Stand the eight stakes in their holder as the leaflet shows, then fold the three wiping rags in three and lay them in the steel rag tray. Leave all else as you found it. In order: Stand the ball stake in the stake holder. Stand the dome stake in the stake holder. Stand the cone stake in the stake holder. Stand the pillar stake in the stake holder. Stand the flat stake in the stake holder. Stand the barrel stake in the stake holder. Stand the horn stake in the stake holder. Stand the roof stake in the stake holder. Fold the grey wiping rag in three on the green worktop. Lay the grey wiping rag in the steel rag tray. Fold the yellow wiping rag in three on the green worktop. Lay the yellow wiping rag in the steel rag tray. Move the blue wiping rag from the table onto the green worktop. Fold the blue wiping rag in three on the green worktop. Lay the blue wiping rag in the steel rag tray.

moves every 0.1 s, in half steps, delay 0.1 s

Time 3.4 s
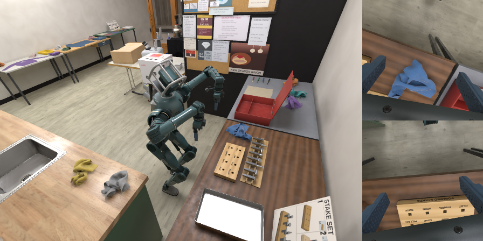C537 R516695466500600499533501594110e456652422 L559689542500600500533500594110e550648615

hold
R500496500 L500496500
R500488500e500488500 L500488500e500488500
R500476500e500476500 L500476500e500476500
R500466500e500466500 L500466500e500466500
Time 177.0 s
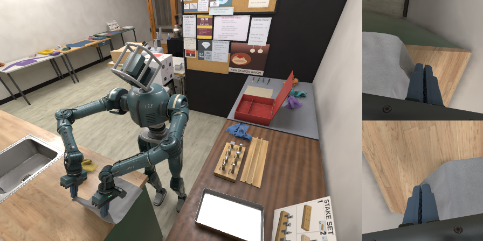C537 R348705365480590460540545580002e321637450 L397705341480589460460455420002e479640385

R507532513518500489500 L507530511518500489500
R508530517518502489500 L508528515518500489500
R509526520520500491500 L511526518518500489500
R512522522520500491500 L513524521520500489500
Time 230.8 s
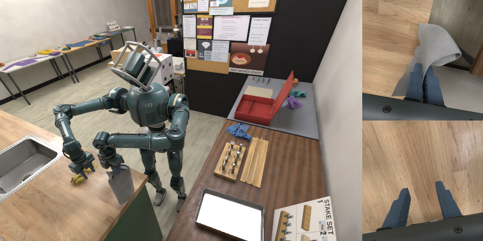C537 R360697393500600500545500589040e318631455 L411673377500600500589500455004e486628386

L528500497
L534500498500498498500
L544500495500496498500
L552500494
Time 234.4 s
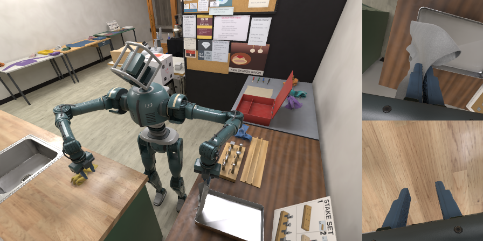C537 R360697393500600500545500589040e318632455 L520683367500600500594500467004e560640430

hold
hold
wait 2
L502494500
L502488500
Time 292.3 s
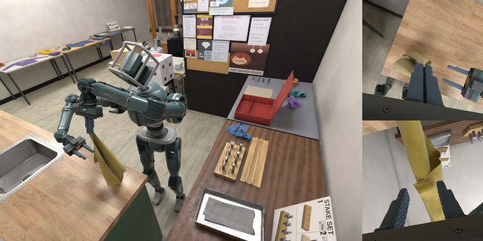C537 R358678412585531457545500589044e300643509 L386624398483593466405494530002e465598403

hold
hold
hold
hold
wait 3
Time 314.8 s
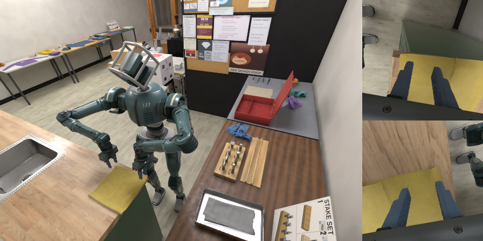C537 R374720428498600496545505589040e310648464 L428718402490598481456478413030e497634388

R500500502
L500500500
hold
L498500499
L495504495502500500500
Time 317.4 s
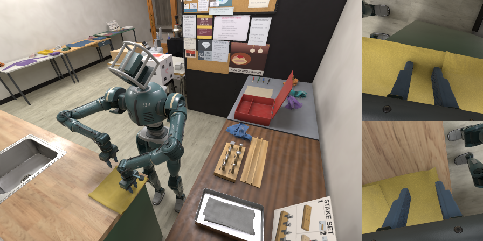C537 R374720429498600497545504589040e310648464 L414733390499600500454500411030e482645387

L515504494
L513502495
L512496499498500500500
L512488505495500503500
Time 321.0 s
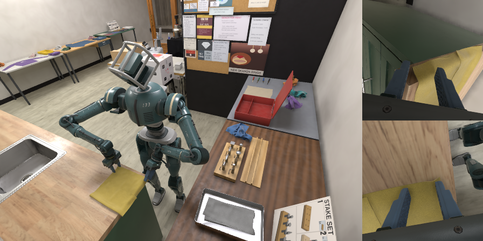C537 R377732428500600500545500589040e313654461 L431735406458570442468429437040e512670397

R500508500 L497506497500500498500
hold
L500500498
L500500498
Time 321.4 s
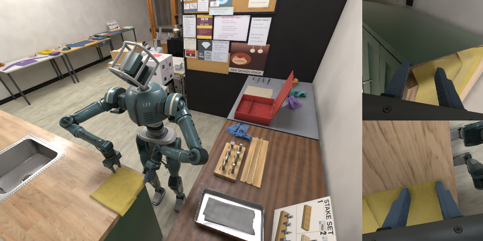C537 R377733428500600500545500589040e313655461 L430736405459570442468429437040e511671397

hold
R500504500500500500497 L500500500500500500497
hold
L500498500500500500497
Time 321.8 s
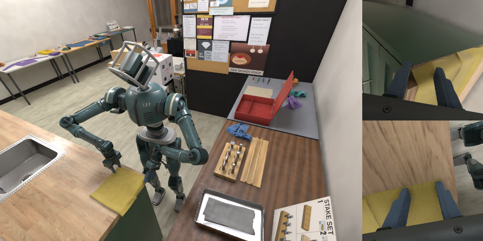C537 R377733428500600500545500589040e313655461 L430736405459570442468429437037e511671397

hold
L500500500500500500497
R500504500500500500497
L500500500500500500497
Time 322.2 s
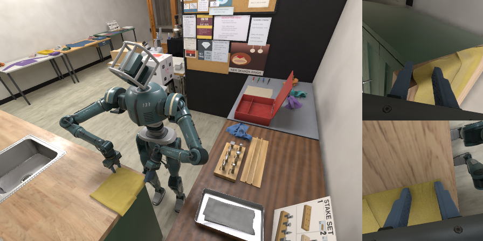C537 R377733428500600500545500589034e313655461 L430736405459570442468429437031e511671397

R500504500500500500497
L500500498500500500497
R500504502502500500497
L500500500500500500497
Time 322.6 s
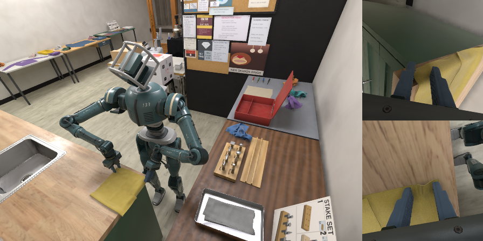C537 R377733428500600500545500589029e313655461 L430736405459570442468429437025e511671397

R498504500500500500497 L500500500
L500500500500500500497
R499504502500500500497
L500500500500500500497
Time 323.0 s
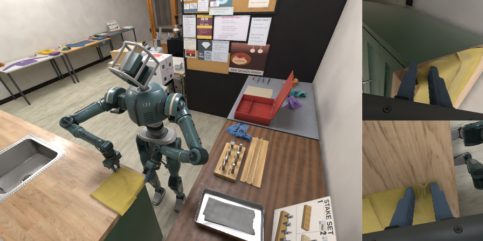C537 R377733428500600500545500589023e313655461 L430736405459570442468429437019e511671397

R500504502502500500497
L500500500502500500497
R498504500500500500497
L500500498500500500497
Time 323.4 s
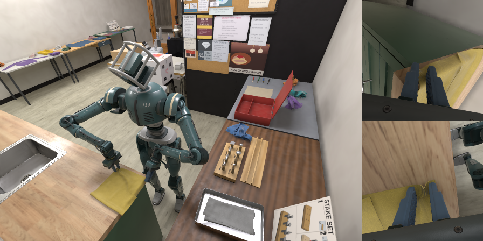C537 R377733428500600500545500589018e313655461 L430736405459571442468430437013e511671397

R499504502500502500497
L500500500500500500497
R500504502502500500497
L498500500500500500497
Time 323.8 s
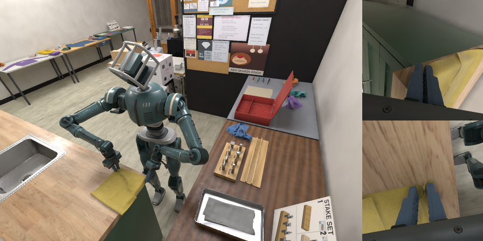C537 R377733428500600500545500589013e313655461 L430736405459571442468430437003e511670397

R499504502500500500497
hold
R499504502500500500497 L500500500
hold
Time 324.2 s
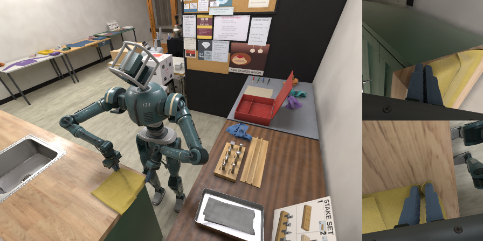C537 R377733428500600499545500589005e313655461 L430736405459571442468429437002e511670397

R500504500502500501497 L500500500500500500507
hold
R498504500500500500500
hold
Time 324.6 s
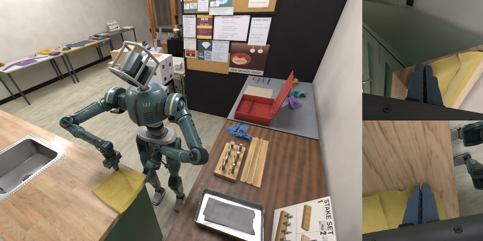C537 R377733428500600500545500589003e313655461 L430736405459570442468429437002e511670397

hold
R499504502500500500507 L500498500
L500496500
hold
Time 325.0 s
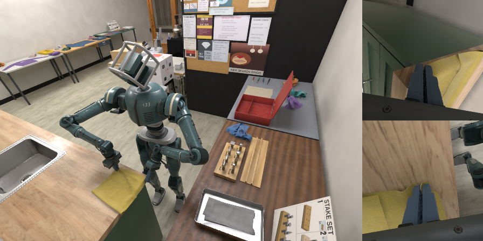C537 R377733428500600499545500589003e313655461 L430736405459571442468429437002e511670397

L500498500
L500496500
L500496500
hold
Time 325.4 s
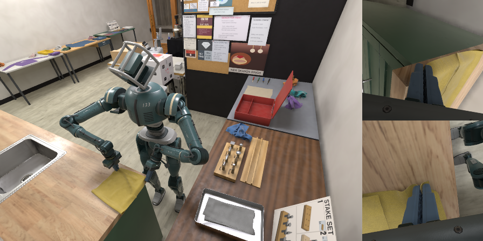C537 R377733428500600499545500589003e313655461 L430735405459570442468429437002e511670397

L500498500
hold
hold
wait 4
R498498500502502500490 L500490498502500500490
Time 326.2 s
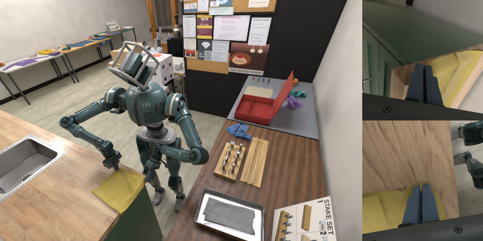C537 R377733428500600499545500589003e313655461 L430735405459570442468429437002e511670397

R498492500 L498478499503500497500
R498484499502502500500 L497468497507500494500
R499476496 L497462495508502492500
R496470493504502499500e497476497 L495458489510502491500
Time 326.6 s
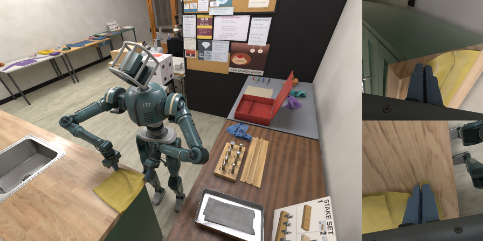C537 R377731428501600501546499589003e312654461 L430729404461574445466433434002e511665395

R493468489504504499500 L492454483512502489500
R492468483504504499500 L487452479513502486500e487442481
R489468480504504499500 L483454471515502486500e484440483
R486468477503504497500 L479458464516502488500e486440487
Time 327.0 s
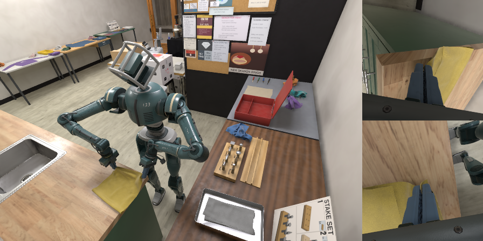C537 R375724425501600503548496587003e312649461 L427719400467582453459443429002e509653391

R485472473505504497500 L476460461516502488500e485446489
R484476469506504499500 L475464457515502486500
R482482467504504499500 L474472453517502486500
R481488465503504497500 L471482449518502487500
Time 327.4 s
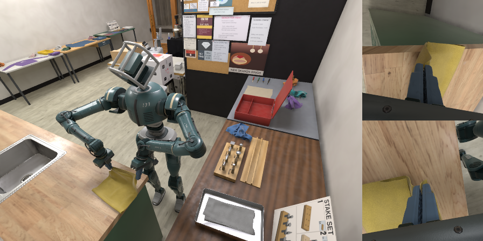C537 R372718418503600507551492586003e312646460 L422710391475590464453456423002e505642389

R481492464503504497500 L469488448516502490500
R479498464504502499500 L469494448516502490500
R479502466504502499500 L469502448516502488500
R481508465504502499500 L469512448514500488500
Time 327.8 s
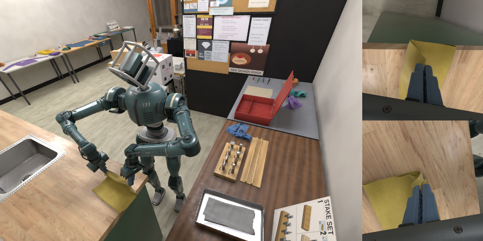C537 R368716410505599510553489584003e313646458 L416708379482596477448471419002e498640387

R481514465503500497500 L471520449514500488500
R482518469503500497500 L474526451516500488500
R485522471504500499500 L475532455516498490500
R485526473504500499500 L478538460516498490500
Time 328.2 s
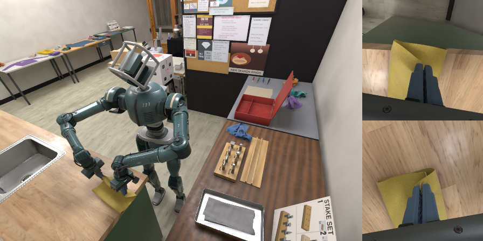C537 R364719404507599513553486584003e315648455 L410712370490599488446485417002e489643387

R487530479503500497500 L481542464514500488500
R490528484 L485540471514500488500
R493522489502500500500 L489534480512500491500
R497516495504500499500 L494528485510500491500
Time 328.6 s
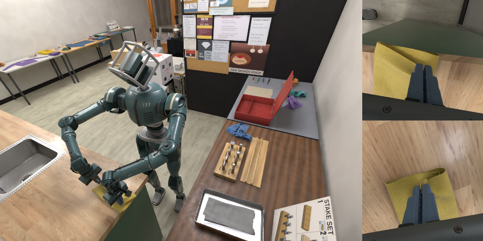C537 R361725398508598516553483583003e319652452 L406722362500600503446502416002e473651388

R499514496 L498524490510500491500
R500510498502500500500 L497518495509500494500
R500508500502500500500 L498514499505500497500
R500506500 L500510498503500497500
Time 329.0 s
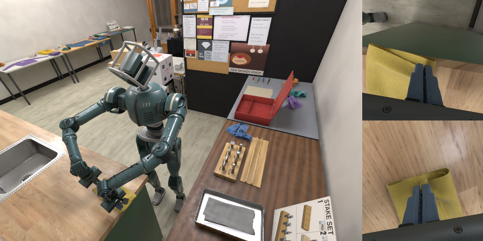C537 R361728398509598518553481583003e319653451 L405726360504599510446511416002e467654390

R500504500502500500500 L500506498503500497500
hold
L500502500
hold
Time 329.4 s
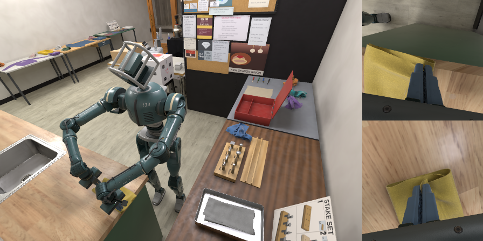C537 R361729398509598519553479583003e320654451 L405728360506599512446514417002e464655391

hold
R503502503e498492500
R504502507
R506502507
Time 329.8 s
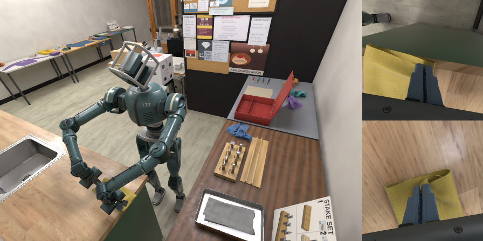C537 R362729398509598519552480583003e320653451 L405728360506599512446514417002e464655391

R506504509
R506504509
R504502507
hold
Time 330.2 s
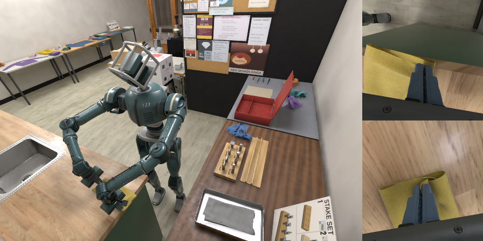C537 R363730400509598519553480583003e319653451 L405728360506599512446514417002e464655391

hold
hold
R500496498500500500518
R499488496498500500500
R499480494496500501500
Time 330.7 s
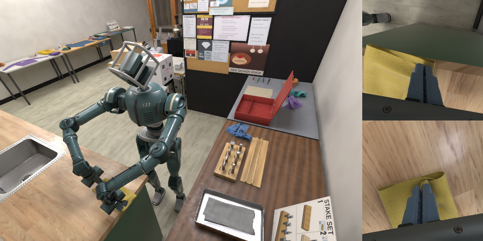C537 R363730400509598519553479583007e319653451 L405728360506599512446514417002e464655391

R498474492495500503500
R502474491491500504500
R510474491487500505500
R513474493487500507500
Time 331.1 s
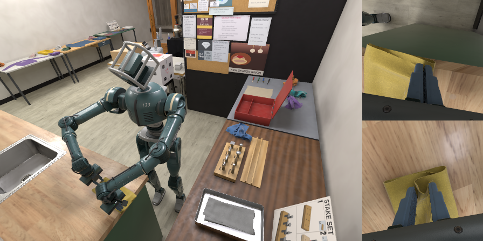C537 R363725399507599514553485584021e318650452 L405728360506599512446514417002e464655391

R513476495487500507500
R511482495491500504500
R509486496495500503500
R506494499497500503500
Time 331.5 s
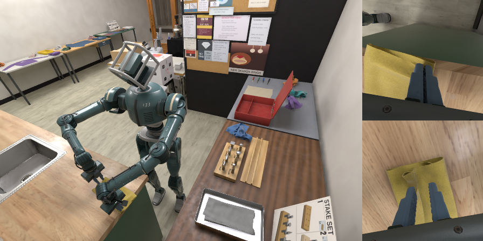C537 R366719397503600505553495584021e317647452 L405728360506599512446514417002e464655391

hold
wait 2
R500500500
R500498500 L500498500
Re498500500 Le500498498
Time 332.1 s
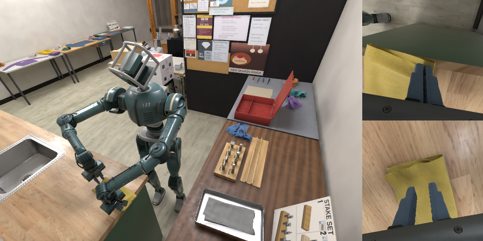C537 R366719397501600503554497584021e318647452 L405728360506599512446514417002e464655391

Re498506500 Le501502496
Re497514503 Le505510495
Re497516503 Le505514495
Re497518503 Le505516495
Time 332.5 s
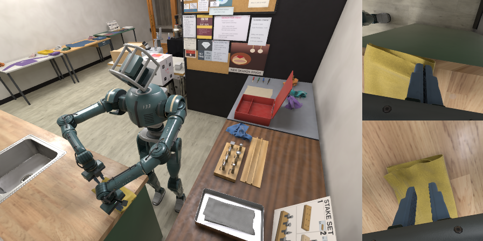C537 R366719397501600503553497584021e317648452 L405728360506599512446513417002e465656390

Re497520503 Le505518495
Re497522503 Le507518496
Re499520502 Le505516497
Re499520502 Le503518497
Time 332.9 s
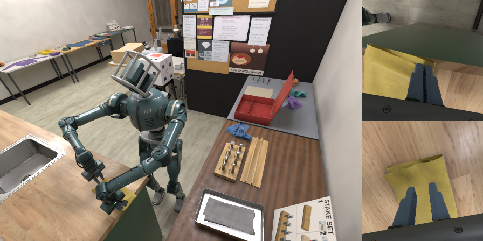C537 R366718397501600503553497584021e317654453 L405728360506599512446513417002e467660389

Re499520502 L500500502e503520497
Re499518502 Le501514498
Re500514502 L502500500e502512500
R500502500e500510500 L502502500e500510498
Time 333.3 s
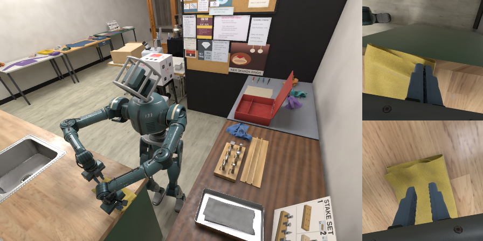C537 R366718397501600503553497584021e316657453 L405728360506599512446513417002e467663389

Re500506500 Le498506499
hold
hold
R498494500500500500520 L501496498504496499540
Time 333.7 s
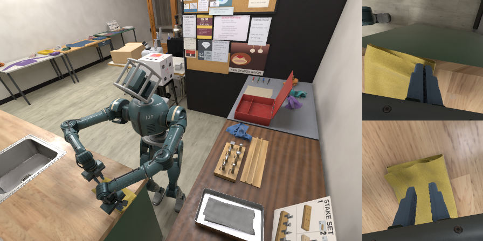C537 R366718397501600503554497584021e316659453 L405728360506599512446514417002e468665389

R494486501500498500500 L503490495506494501540
R490478502498496500500 L503484495509492502540
R489470505498496500500 L505482495511490503540
R487464505498496500500 L507482494513488503537
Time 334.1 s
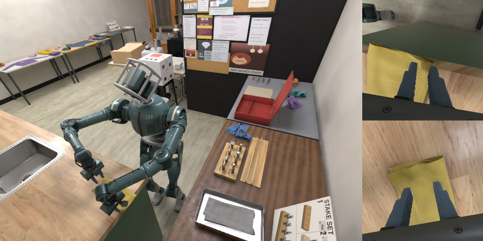C537 R365715398501600502552497585041e315657455 L406725359504598518451518415027e467664389

R486464503498496500500 L511484495515484503500
R486466503500496500500 L512490499519482504500
R486466503500496500500 L516496500522480505500
R487466505498496500500 L517498504524478505500
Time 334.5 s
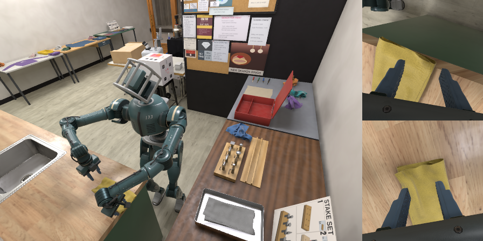C537 R362708398501600501550498587041e314654457 L408722359499596529459526412059e467665389

R487464505498496500500 L517498504524478506500
R486468503499496502500 L517498504526478506500
R488472503499496502500 L519498504526478504500
R492480502 L517496504526476504500
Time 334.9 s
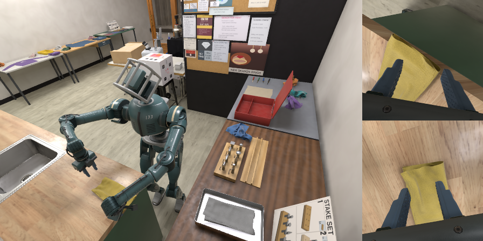C537 R359699399500600500547500588041e313651460 L412722360487587547474543414060e471669388

R494488501500498500500 L517496504526476506500
R498494500 L517496502524478506500
L517496502524478505500
R500500500 L517496502526476504500
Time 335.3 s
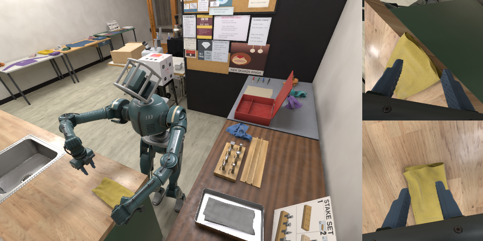C537 R358697400500600500545500589041e313651460 L416721361476577558485557419060e474672388

L516496500526476506500
L516496500524478506500
L515496503524478506500
L509502504526476506500
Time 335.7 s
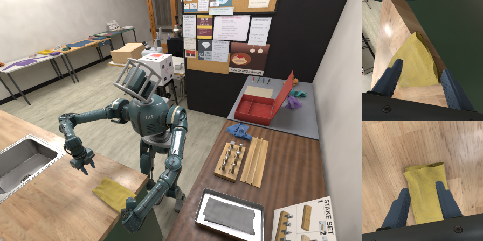C537 R358697400500600500545500589041e313651460 L419720361461564566497571430060e480677388

L505508505526476506500
L501514506526478506500
L496518507526478506500e520524505
Re500492502 L496520507526476504500e529526507
